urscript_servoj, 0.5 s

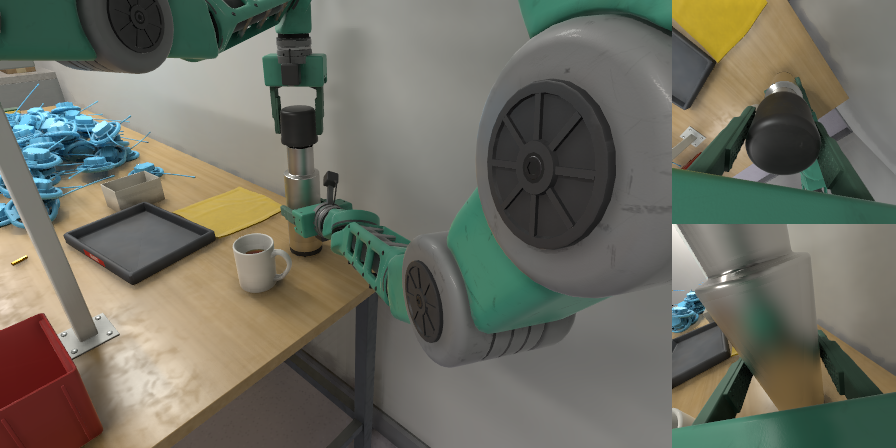R joints -9 -16 35 53 -75 18 62, 604 -82 107, 90 39 -21, 40 -92 0, 74. L joints -29 57 13 30 136 125 152, 595 -88 283, 0 0 -100, -23 -97 0, 72. Torso joints 371. Camera -188 -101 504, 87 -6 -49, -8 -100 -2
servoj([-0.1529, -0.2717, 0.6025, 0.9324, -1.3051, 0.3079, 1.0876]) # right
rq_move(74) # right
servoj([-0.4979, 0.9916, 0.2338, 0.5227, 2.3784, 2.1781, 2.6491]) # left
rq_move(78) # left
set_torso([0.371])

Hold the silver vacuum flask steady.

servoj([-0.1532, -0.2724, 0.5993, 0.9364, -1.3006, 0.3084, 1.0829]) # right
rq_move(98) # right
servoj([-0.4945, 1.0030, 0.1972, 0.5170, 2.4072, 2.1299, 2.6744]) # left
rq_move(101) # left
